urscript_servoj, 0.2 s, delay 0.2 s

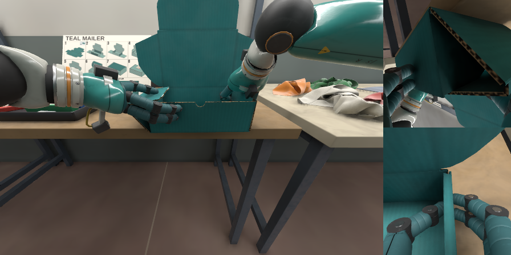R joints 73 51 -53 115 -154 84 -18, 596 -137 840, 71 -1 -71, 0 -100 2, 3, tips 0 -8 143, 12 12 145, -12 12 144. L joints 79 77 -84 132 -26 -30 -5, 489 70 875, 63 -71 -31, 77 58 26, 91, tips 0 55 146, 12 -54 147, -12 -54 146. Torso joints 406. Base. Head 0 28. Camera 190 0 962, 88 0 -47, 0 -100 0
servoj([1.2681, 0.8876, -0.9169, 2.0106, -2.6965, 1.4748, -0.3218]) # right
rq_move(249) # right
set_thumb([0.000, -0.008, 0.143]) # right
set_index([0.012, 0.012, 0.145]) # right
set_middle([-0.012, 0.012, 0.144]) # right
servoj([1.3754, 1.3375, -1.4657, 2.3097, -0.4492, -0.5181, -0.0834]) # left
rq_move(70) # left
set_thumb([0.000, 0.055, 0.146]) # left
set_index([0.012, -0.054, 0.147]) # left
set_middle([-0.012, -0.054, 0.146]) # left
set_torso([0.406])
set_base([0.000, 0.000, 0.0000])
set_head([-0.0002, 0.4896])

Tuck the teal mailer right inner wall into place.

servoj([1.2735, 0.8900, -0.9121, 2.0162, -2.6891, 1.4794, -0.3238]) # right
rq_move(255) # right
set_thumb([0.000, 0.013, 0.131]) # right
set_index([0.012, -0.011, 0.134]) # right
set_middle([-0.012, -0.007, 0.135]) # right
servoj([1.3733, 1.3339, -1.4654, 2.3006, -0.4438, -0.5048, -0.0733]) # left
rq_move(100) # left
set_thumb([0.000, 0.051, 0.146]) # left
set_middle([-0.012, -0.053, 0.146]) # left
set_base([0.000, 0.000, 0.0004])
